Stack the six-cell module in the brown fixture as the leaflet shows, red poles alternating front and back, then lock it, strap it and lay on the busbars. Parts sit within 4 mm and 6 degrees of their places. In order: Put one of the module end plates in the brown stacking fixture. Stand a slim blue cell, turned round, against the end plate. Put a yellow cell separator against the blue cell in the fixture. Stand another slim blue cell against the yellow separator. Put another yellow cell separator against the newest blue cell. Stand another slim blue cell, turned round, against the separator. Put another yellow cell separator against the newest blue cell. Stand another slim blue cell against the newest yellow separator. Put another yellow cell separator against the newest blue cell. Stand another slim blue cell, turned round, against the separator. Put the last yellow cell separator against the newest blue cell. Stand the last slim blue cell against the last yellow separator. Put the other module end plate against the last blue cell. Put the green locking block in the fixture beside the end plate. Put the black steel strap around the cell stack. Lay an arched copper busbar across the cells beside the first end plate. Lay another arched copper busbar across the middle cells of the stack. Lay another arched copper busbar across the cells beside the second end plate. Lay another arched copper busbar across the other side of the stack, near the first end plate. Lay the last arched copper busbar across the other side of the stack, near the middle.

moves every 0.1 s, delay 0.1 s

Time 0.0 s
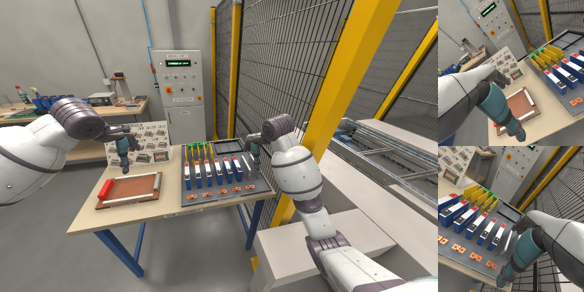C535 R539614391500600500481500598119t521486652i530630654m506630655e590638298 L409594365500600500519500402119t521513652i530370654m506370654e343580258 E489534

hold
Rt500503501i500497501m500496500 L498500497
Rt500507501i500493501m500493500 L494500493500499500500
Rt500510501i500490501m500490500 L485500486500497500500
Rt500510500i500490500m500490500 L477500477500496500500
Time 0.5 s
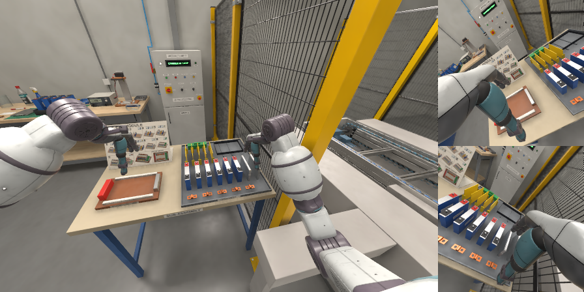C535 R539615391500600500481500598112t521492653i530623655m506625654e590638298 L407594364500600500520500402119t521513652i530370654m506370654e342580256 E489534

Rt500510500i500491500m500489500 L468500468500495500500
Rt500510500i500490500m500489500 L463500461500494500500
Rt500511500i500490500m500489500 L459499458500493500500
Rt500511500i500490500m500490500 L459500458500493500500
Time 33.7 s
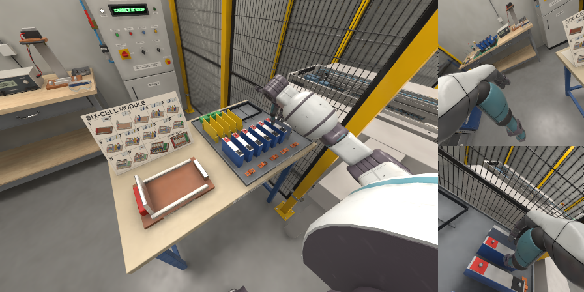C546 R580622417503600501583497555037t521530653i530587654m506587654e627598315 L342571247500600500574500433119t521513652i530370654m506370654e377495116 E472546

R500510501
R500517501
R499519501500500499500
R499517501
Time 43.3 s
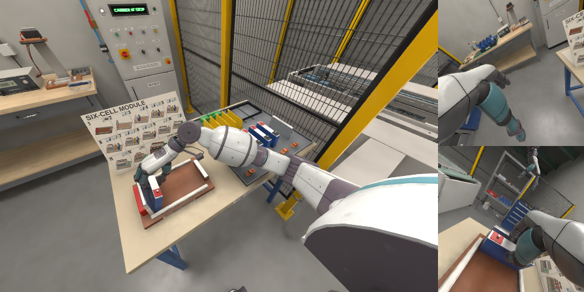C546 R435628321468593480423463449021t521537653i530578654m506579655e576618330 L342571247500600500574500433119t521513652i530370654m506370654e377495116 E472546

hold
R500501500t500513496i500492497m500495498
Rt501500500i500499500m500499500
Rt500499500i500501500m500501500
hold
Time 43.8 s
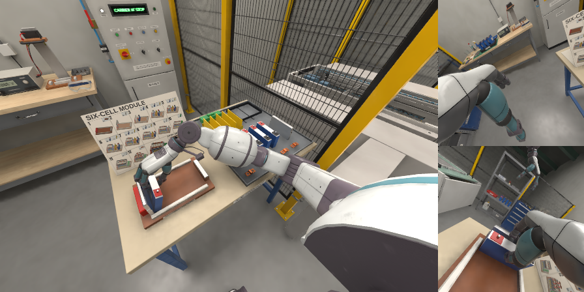C546 R435628321468593480423462449023t521536653i530579654m505579655e576618330 L342571247500600500574500433119t521513652i530370654m506370654e377495116 E472546

R500501500500500499500t500501500i500501500m500501500
Rt500499500i500501500m500501500
Rt500497500i500504500m500504500
hold
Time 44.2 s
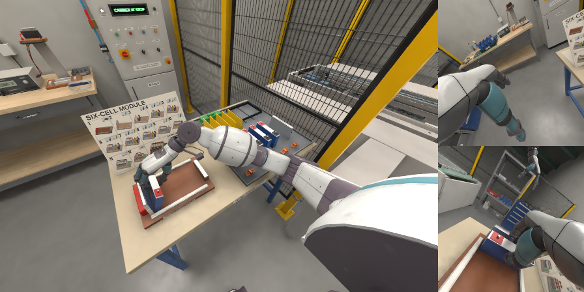C546 R435628321469593480422463449027t521534654i530581654m505581655e576618330 L342571247500600500574500433119t521513652i530370654m506370654e377495116 E472546

Rt500498499i500502500
Rt500499499i500499500
hold
hold
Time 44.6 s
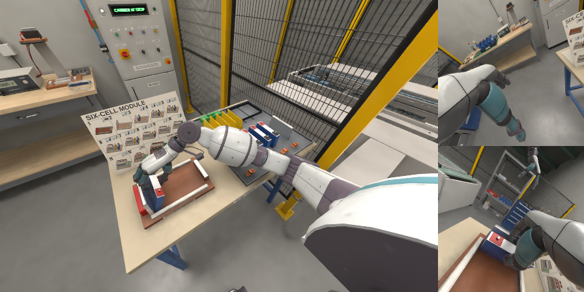C546 R435628321469593480422463449033t521530653i530583654m505584655e576618330 L342571247500600500574500433119t521513652i530370654m506370654e377495116 E472546

Rt500502500
hold
R501498500499500502500t501502500
R502496501498500504500t501502500
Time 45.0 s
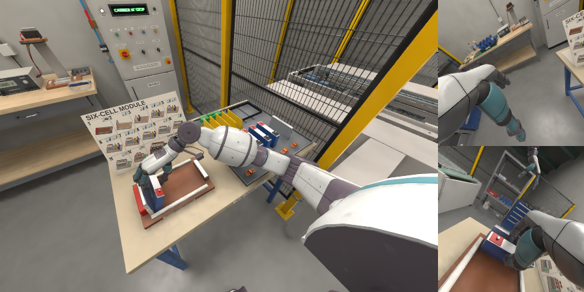C546 R435628321469593480422463449032t521530653i530582654m505584655e576618330 L342571247500600500574500433119t521513652i530370654m506370654e377495116 E472546

R502493501496500507500
R501490501494500510500t500502500
R498492499494500509500t500502500
R493494496495500506500
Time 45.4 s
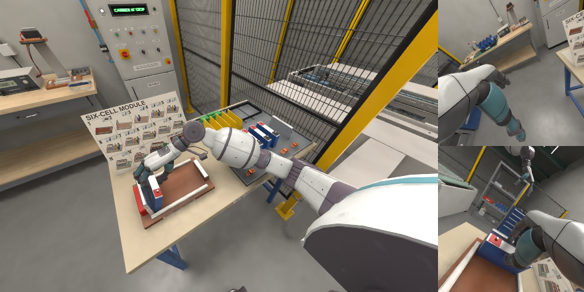C546 R435625321459588475427452452031t522532653i530582654m505584655e579621327 L342571247500600500574500433119t521513652i530370654m506370654e377495116 E472546

R490494493498500503500
R491491494500500500500
R499487503502500498500t499499500
R508484516503500497500t499500500i500501500
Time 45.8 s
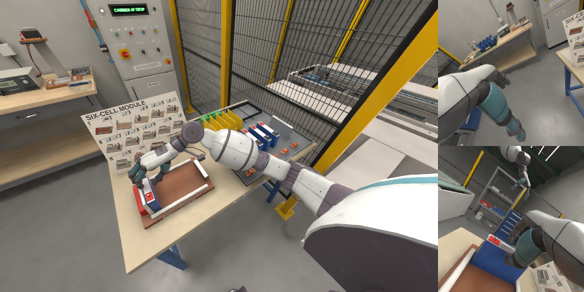C546 R432622319456586472428448453030t522533653i530582654m505584655e577623325 L342571247500600500574500433119t521513652i530370654m506370654e377495116 E472546

R517485529505501497500m500499499
R521487537505501497500
R523490542506501497500
R523492544506501496500
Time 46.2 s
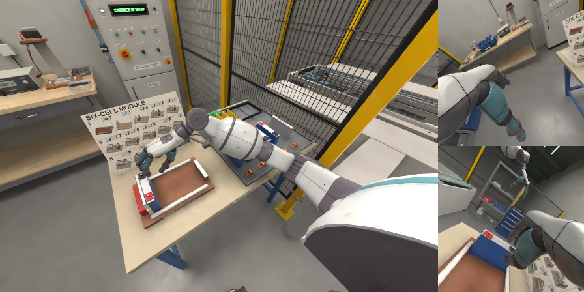C546 R439616331460589478426454451030t521533653i530583654m505583654e579617330 L342571247500600500574500433119t521513652i530370654m506370654e377495116 E472546

R524494544506501496500
R524494544506501496500e513479512
R524496544506501497500e513480511
R524497544506501497500
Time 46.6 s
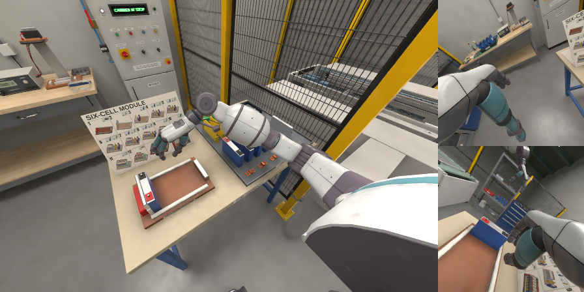C546 R449614349464592487423462448030t521533653i530583654m505583654e584609335 L342571247500600500574500433119t521513652i530370654m506370654e377495116 E472546

R525500544505501496500
R524500545506501496500
R524501545506501496500
R524502544506501496500
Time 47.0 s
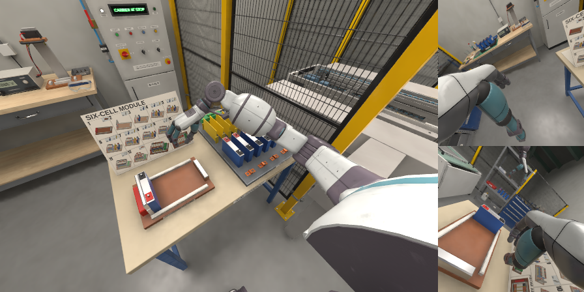C546 R459614368468594494421470446030t521533653i530583654m505583654e588602338 L342571247500600500574500433119t521513652i530370654m506370654e377495116 E472546

R524503544506501496500
R524505545507501497500
R525507547507501496500
R526506548507502496500e503485507
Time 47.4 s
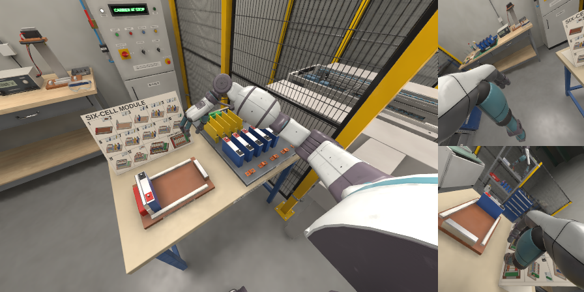C546 R469615386472596502420477445030t521533653i530583654m505583654e590598340 L342571247500600500574500433119t521513652i530370654m506370654e378495116 E472546

R527507549507502496500e502484508
R527508549507502496500
R524511545506501496500
R521511539506501497500
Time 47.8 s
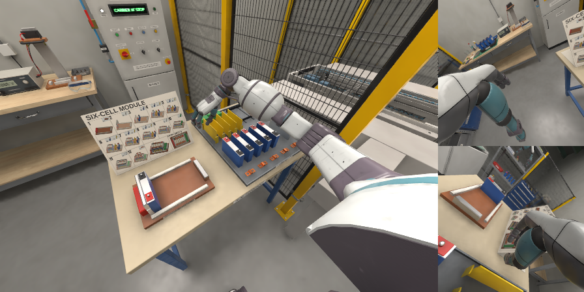C546 R480619406477597511418486445030t521533653i530583654m505583654e590593343 L342571247500600500574500433119t521513652i530370654m506370654e377495116 E472546

R515512530505501497500
R510510519
R504506509502500499500
R502503503
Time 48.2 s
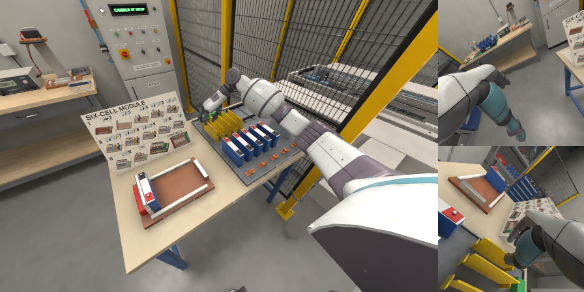C546 R486623417480597516417491445030t521533653i530583654m505583654e588591345 L342571247500600500574500433119t521513652i530370654m506370654e377495116 E472546

hold
hold
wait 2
Rt500504500i500497500m500497500
Rt500505500i500496500m500496500
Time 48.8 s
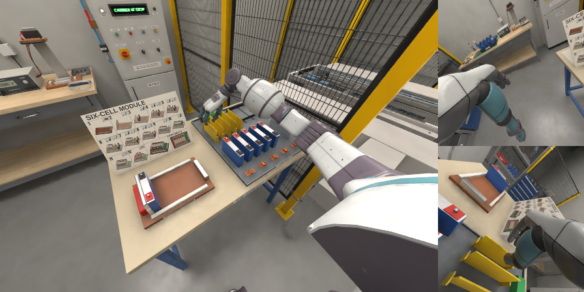C546 R486624418480596517417492445030t521533653i530583654m505583654e588591345 L342571247500600500574500433119t521513652i530370654m506370654e377495116 E472546

Rt500505500i500495500m500496500
Ri500499500m501500500
Rt501509498i500494499m500497500
Rt501500500i499500500m500501500
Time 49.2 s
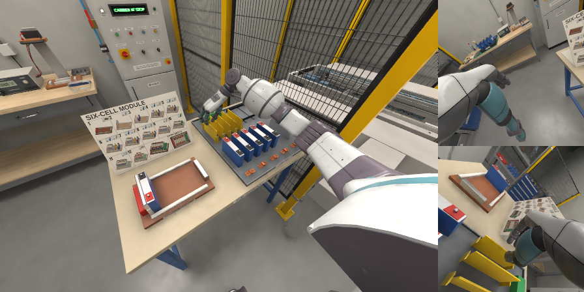C546 R486624418480596517417492445020t521538653i530579654m506580654e588591345 L342571247500600500574500433119t521513652i530370654m506370654e377495116 E472546

R500502500t500505499i500496499m500498500
R500506500500501500500t499497501i500501501
R500511500501501499500
R500516500t500497501
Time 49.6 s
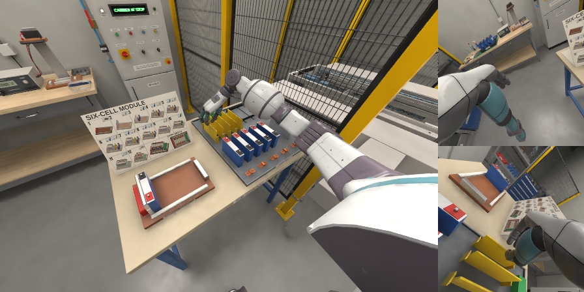C546 R486625418480597517416492446015t521541653i530576655m506578654e588591344 L342571247500600500574500433119t521513652i530370654m506370654e377495116 E472546

R500517500
R500515500
R500508500
R500503500
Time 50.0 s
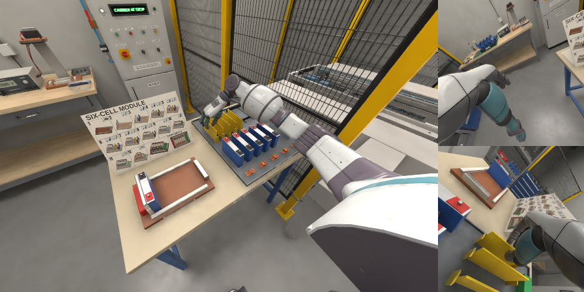C546 R486631418481597518416493446018t521539653i530577655m506577654e588593343 L342571247500600500574500433119t521513652i530370654m506370654e377495116 E472546

hold
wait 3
Rt500505500i500495500m500497501
Rt500506500i500493500m500496501
Rt500506500i500493500m500495500
